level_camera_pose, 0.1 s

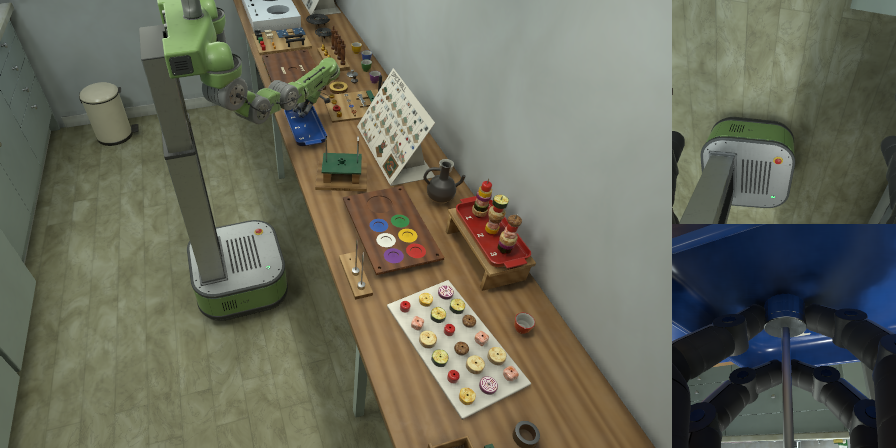R -172 1257 1973, -57 82 0, -1 -1 -100, 18, tips 19 -16 147, 18 18 147, -18 6 143, -18 -6 143. L -631 1209 2402, 0 100 0, 92 0 38, 126, tips 18 74 147, 18 -74 147, -18 -74 147, -18 74 147. Base. Camera 2141, 0 71 70, 100 0 0
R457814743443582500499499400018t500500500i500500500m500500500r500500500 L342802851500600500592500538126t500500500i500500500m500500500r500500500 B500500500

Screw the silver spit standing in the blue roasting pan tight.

R457814744446582519466500406003t500511495i500483493m500494497r500506498 L342802850500600500592500538126
